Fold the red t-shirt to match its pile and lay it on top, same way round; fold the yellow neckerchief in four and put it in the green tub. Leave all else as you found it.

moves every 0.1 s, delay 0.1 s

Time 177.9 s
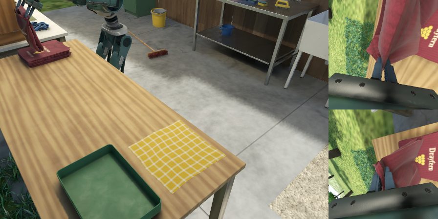C538 R229640727451577459559564549009e264592825 L260640690451577459559564549008e359609692

R477500486496500505500 L477500485496500505500
R478500486496500505500 L478500485496500505500
R478501486496500505500 L479502486496501505500
R479501486495500505500 L479502486495500505500
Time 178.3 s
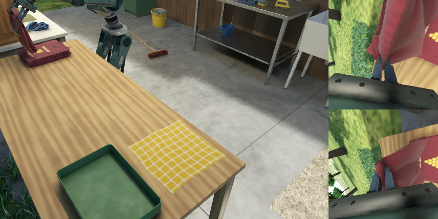C538 R220641721446571455554570546009e263595820 L251640684446571455555570546008e354611695

R481502487496500505500 L480501487495500504500
R482502488496501504500 L482502488496500504500e490502509
R483503488496500504500 L484504488497500505500
R485505488496500504500 L485505488497500504500
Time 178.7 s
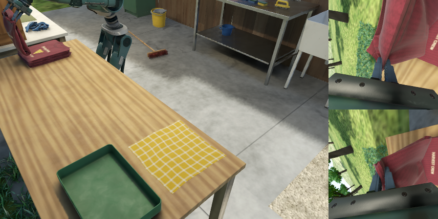C538 R212642716442565451550576542009e263599815 L243642679442565451550576542008e350613699

R486511490497500504500 L486511489497500503500
R488515490497500503500 L487515490497500503500
R489517491498500503500 L489518492497500503500
R491517493498500502500 L491517493498500503500
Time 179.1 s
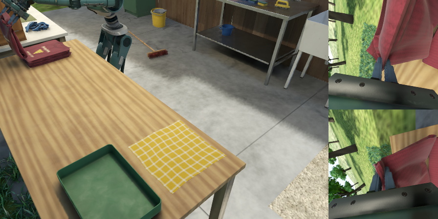C538 R206648712439561449547579539009e263604811 L237647675439561449547579539008e346618702

R494513495498500502500 L494513495498500502500
R496509497 L496509497
R498504499 L499505499499500501500
hold
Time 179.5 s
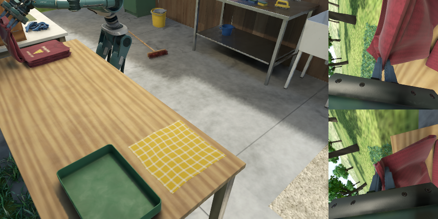C538 R204653710438559448546580538009e263607809 L235652674438559448546581538008e345621703

hold
hold
R500499500499500501500
hold
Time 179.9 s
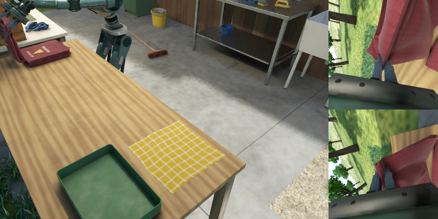C538 R204652710438559448545581538009e263607809 L235652674438559448545581538008e345621702

L500499499
L500498499
hold
hold
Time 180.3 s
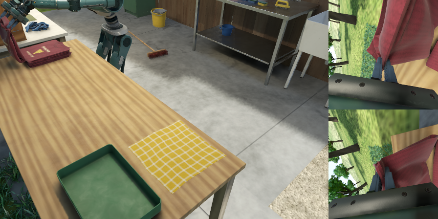C538 R204652710438559448545581538009e263607809 L235652673438559448545581538008e345621702

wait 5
R500500500 L500500500
R500503500 L500501500
R500506500 L500502500
R501509501 L501503501
R502511501500500500500 L502504501
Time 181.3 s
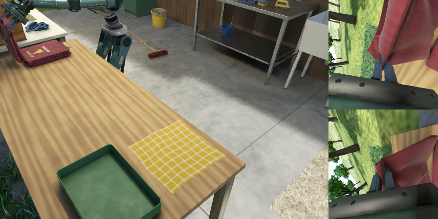C538 R204654710438559448545581537009e262608809 L235652673438559448545581538008e345621702

R503510502 L504504502
R504508503 L504503504
R507505505 L506502506
R509503508e499493508 L509501507
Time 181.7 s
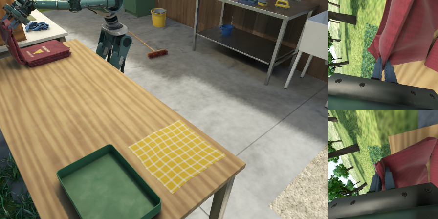C538 R206658711438559448545581538009e262608811 L237654675438559448545581538008e347621700

R511502509 L512501509
R512501510 L514501511e511495489
R513501511 L514501511e511493490
R513501511 L513501511
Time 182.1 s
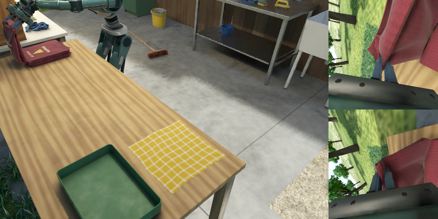C538 R211659715438559448545581538009e261605815 L242654678438559448545581537008e351620695

R512503510 L513502511
R511503509 L512502510
R511503509 L511503509
R511504509 L511504510
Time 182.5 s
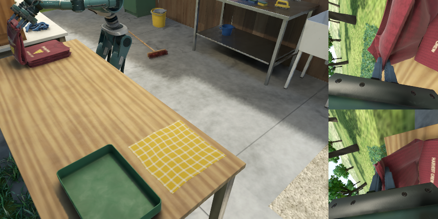C538 R216660719438559448545581538009e260604820 L247655683438559448545581538008e355619692

R510505509 L511505510
R510505508 L511506509501500500500
R510506508500500499500 L510507509
R510506508 L510507509
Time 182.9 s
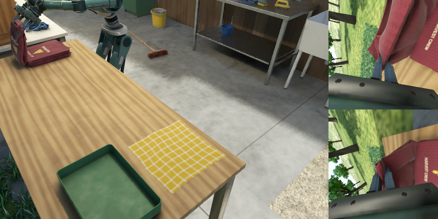C538 R220662723438559448545581538009e259604823 L252658687438559449545581538008e358620690

R509507509 L510507510
R509507509e499498505 L510507509
R509507508501500500500 L510508509
R510507508 L510509509500499499500
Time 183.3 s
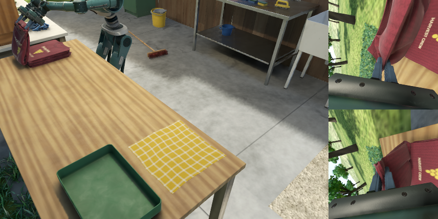C538 R224665726439560448546580538009e259604825 L256661690438559449545581538008e360621689

R510508508 L510509509
R509507508 L510507509
R508507508 L510508508
R509508508 L510508508
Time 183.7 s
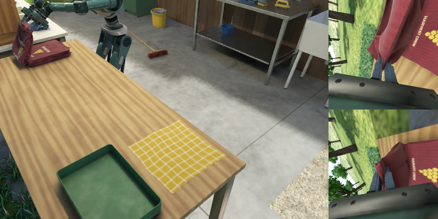C538 R228668730439560449546580539009e258605828 L261664694439560448546580539008e361622688

R509509507500500499500 L509509508e503501498
R509509507 L509509508501500500500e503501498
R508509508 L509509508e503502498
R508509508 L509510508
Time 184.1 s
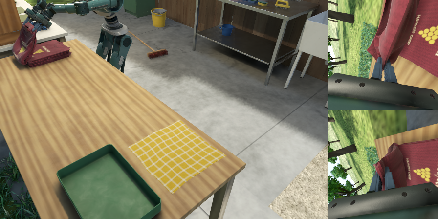C538 R232672733439561449547579539009e257606829 L265668697439560449546580539008e362623687

R508509507 L509510508
R509509507 L509510508
R509510507 L509510508500500499500
R509510507 L508510507
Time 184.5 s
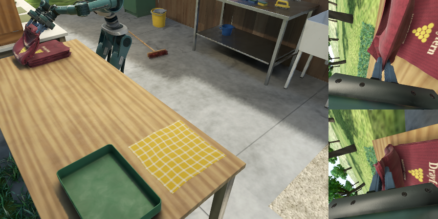C538 R236676736439561449547579539009e256609831 L269672701439561449546579540008e363625686

R507509507500500500500 L508510507
R508510507e500500500 L509511508
R508510507e499502502 L509510508
R509510507 L509510507
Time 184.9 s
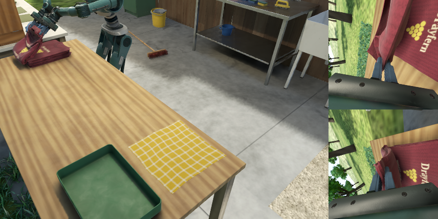C538 R239680739440561449547579539009e256610831 L272677704440561449547579539008e363627686

R507509507501500499500 L508510507501500500500
R508510507 L508511508
R508509507 L508511508
R508510507 L508510508
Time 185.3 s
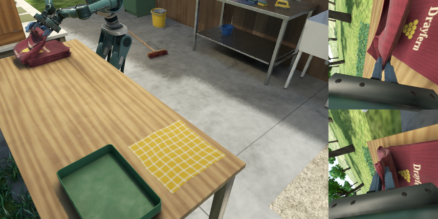C538 R243684742440562450548578540009e255612832 L276681707440562449547579540008e364630686

R508510507 L508510508500501500500
R507510507 L509511508
R507510507 L508511507500500499500
R507511507 L507511507e498502501
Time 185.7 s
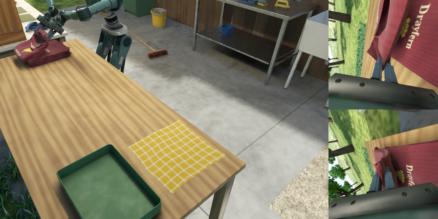C538 R246688745440562450548578540009e255615833 L279686710440562450547578540008e364633686

R507511507500500499500 L507512507
R507510506 L508511507
R507511506e498511503 L508512507
R507511506e498516504 L507512506501500500500
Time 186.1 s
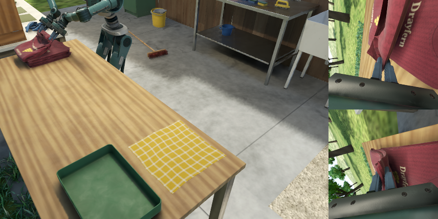C538 R249693747441563450548578540009e254619833 L283691713440562450548578540008e363635686

R506511506501500500500 L506512506501500499500
R506511505 L507513506
R506512505 L507513506
R506512505500500499500 L506513505
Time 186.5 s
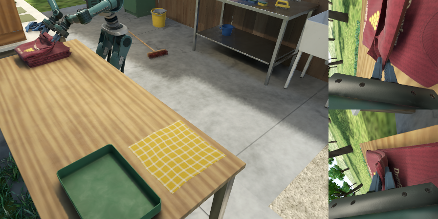C538 R252698750441564450548577541009e254624834 L285696715441563450548577541008e363638687

R505510505 L505511505
R504509504 L505510504
R503507503 L504508503501500499500
R502505501 L502506502
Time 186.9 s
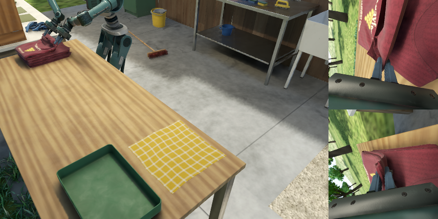C538 R254702752441564451549577541009e254626834 L288701717441564450548577541008e363641687

L501503501500500500500
hold
hold
hold
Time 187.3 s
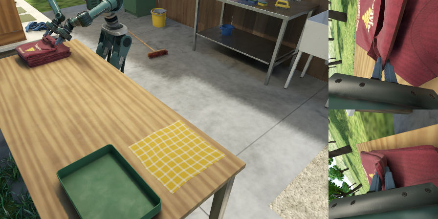C538 R254703752441564450549577541009e254627834 L288702718441564451549577541008e363642687

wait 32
R501500501 L501500501
R503500502501500499500 L503500502
R504500504 L505500503501500499500
R505500504501500499500 L506500504
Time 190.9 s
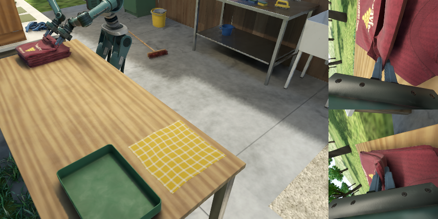C538 R255703752442565451550576542009e254626834 L289702718442565451549576542008e363642687

R507501505 L506500505501500498500
R508501505501500499500 L507501505
R508502506501501499500 L507501505501500499500
R507502506501501498500 L508501505502500498500
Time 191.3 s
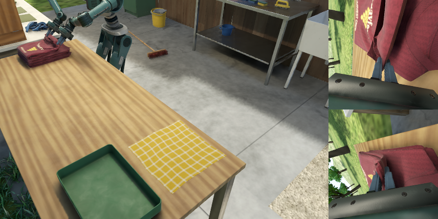C538 R258703755443567452551575543009e254627834 L292702720443566452551575543008e364642687

R508502506502500498500 L507501505
R507501505 L507501505501500498500
R507502505501500499500e500498498 L507503505501500498500e500498499
R507504505501500498500 L507504506502500498500
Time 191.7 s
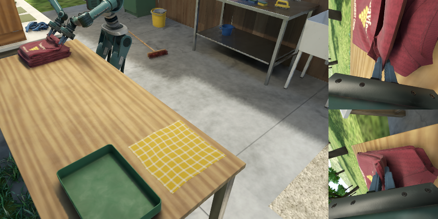C538 R261704757444569454553573544009e254627834 L295703722445569453553572544008e364642687

R507505505501500498500 L507504506
R507506505502500498500 L507505505501500499500
R506505505 L506506504501500498500
R505504504501500499500 L505506503
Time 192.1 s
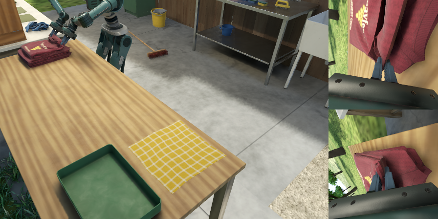C538 R264706759446571455554570546009e254627834 L298705724446571454554571546008e364643687

R504504503501500499500 L504504503501500499500
R502503502501500499500 L503503502
L501501501501500499500
hold
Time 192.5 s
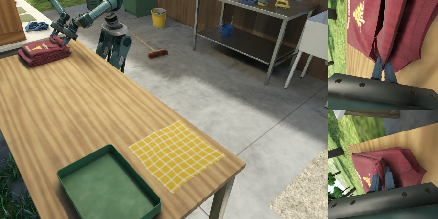C538 R265707760447572456555569546009e254628834 L299706725447572455555570546008e364644687

hold
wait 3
L501501501
hold
hold
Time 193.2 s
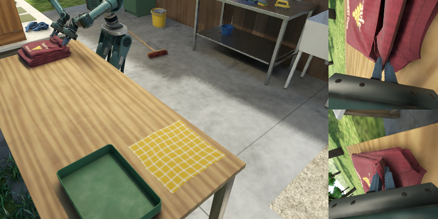C538 R265707760447572456555569546009e254628834 L299706725447572455555569546008e364644687

hold
hold
hold
L500500500
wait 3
R500499500500500500510 L499500499500500500510
R499498499500500499518 L498499498500501500519
R497497497 L497497497
R496497496500500500511 L496496496500500500514
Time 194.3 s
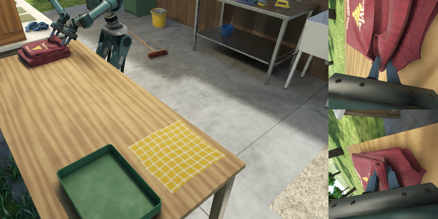C538 R265707759447572456555569546027e254627834 L298706725447572456556569546027e364643687

R496497497 L496497497
R497498498 L497498498
L499498499
hold
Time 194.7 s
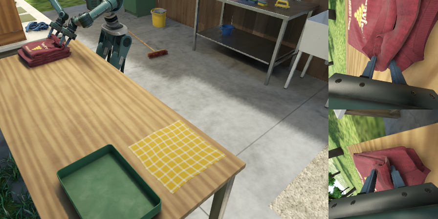C538 R263706758447572455555569547036e254627834 L297705724447572455555569546036e364643687

L500500500
hold
R500500500
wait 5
R504499503500501499500 L503499502501500500500
R508498506501501498500 L507498506502500499500
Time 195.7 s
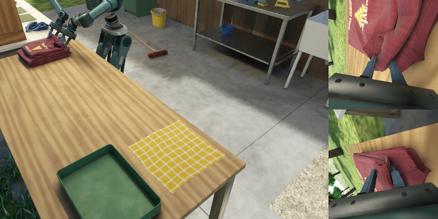C538 R264706759447572456556569546036e254627835 L297705724447572456555569546036e365643687

R513497510502500497500 L512497509502500498500
R517496513503500497503 L516497512503500496503
R519496515504500496500e500493502 L517496514504500496500e499496500
R518495515504500496500e500491501 L516494514504500495500
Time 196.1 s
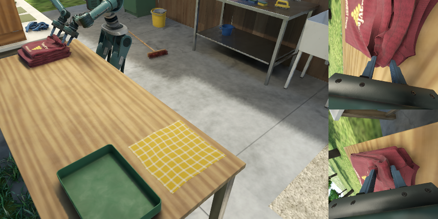C538 R271704764451577459559564549039e254625836 L303703729450576459558564549039e365642686

R513494511504500495500e500491504 L512493510504500495500
R509493507505500494500 L507493507505500495500
R505493503506500493500 L504494503506500493500
R502492501507500493497 L501493501507500492500
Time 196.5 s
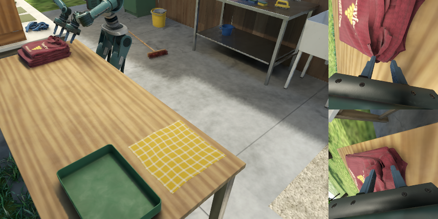C538 R275701767458583464564556553039e254621837 L307700732457583465564556553039e365640686

R500492500507500492500 L499493500507500492497
R500491499507500492500 L498493500507500492500
R499490499507500492500 L498492500507500492500
R499490499507500492500 L497491499507500492500
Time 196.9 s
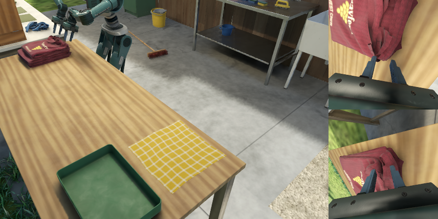C538 R275698767468591473570542558036e255616839 L307697732467591474570542558036e367637684

R498490499507500492500 L497491499507500492500
R498491498507500492497 L496492498507500492497
R497491497507500492500 L495492497506500492500
R496491496506500493500e502491497 L494491497506500493500
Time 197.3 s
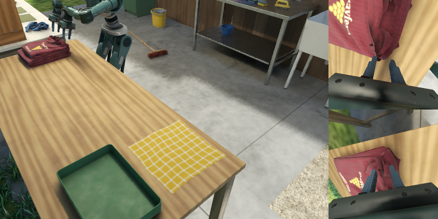C538 R274694766479596482574528562033e255612839 L305694731479596483574528562033e367635684

R494490495505500493500 L492491496506500494500
R493490493505500494500 L490492494505500494500
R490491491505500494500 L487491491505500494500
R487491489505500494497 L485491490505500494497
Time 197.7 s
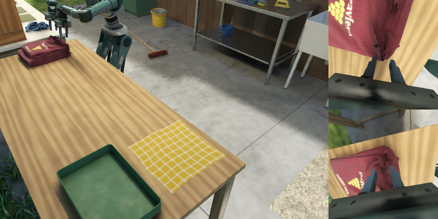C538 R271689763488599489576516563033e256610837 L301690729488599490576516563033e365633685

R485491487505500494500 L483491488505500495500
R484492486506500495500 L482491488504500495500
R485493487505500495500 L482492488504500495500
R487494488504500496500 L483493488504500495500
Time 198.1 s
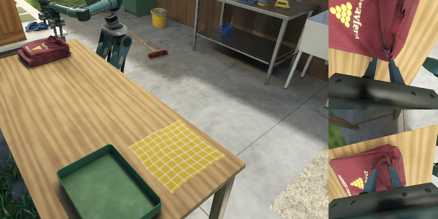C538 R264686758497600497577505564030e256610831 L293686724496600497577505564030e361632687

R489495491503500497500 L487495491503500497500
R492496493502500498500 L491496494502500498500
R496498496 L496498497
R498499499
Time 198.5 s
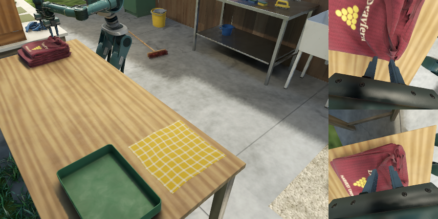C538 R261684754500600500577500564030e256610828 L289684721500600501577500564030e358631689

L500500500
hold
L500500500500499500503
R497501497499501500500 L499500500500497501500
R494501493498501500497 L498500500499495501506
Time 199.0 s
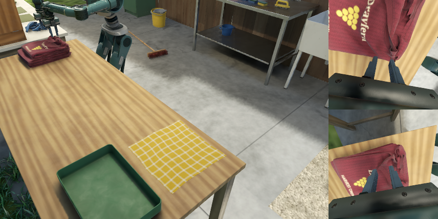C538 R261684754500600500577500564030e256611828 L289684721500600500576500565033e358631689

R491502488497500500500 L498501501499493502500
R489502484496500500497 L497501501499490503505
R486502481495500500500 L496501501499488503500
R484503480494500500497 L495501502499486504506e500498500
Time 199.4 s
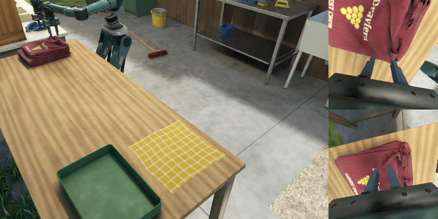C538 R256685749500600495577503563024e256613825 L288684721496600499568503573042e358632689

R484504480493501500500 L495501503499485504500e500497500
R484504480493501501497 L494501502498485504506
R486504480493500501500 L494502502498485504500
R486504481494500500497 L494502502499486504505
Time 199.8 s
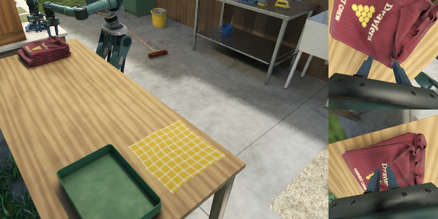C538 R250687741500599486578509562018e257616822 L286685722491600495550508586054e357631690

R487505482494501500500 L494502501499486504500
R488505483494501500497e502504493 L494502502499485504506
R489505484493500500500 L494503502498485504500
R489504485493500501500 L494503502498485504506
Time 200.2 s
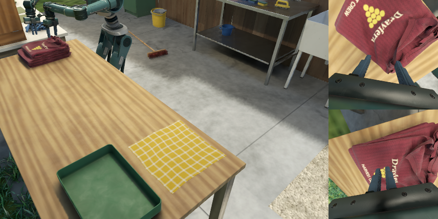C538 R244689733499597477578515561012e257619818 L283686723487599492530512595065e356632691

R491505486494500500500 L493502502499485504500
R492505486494500500497 L493502502499486504505
R493506488494501500500 L493503502500486505500
R493506489495501501500 L492504502500486506505
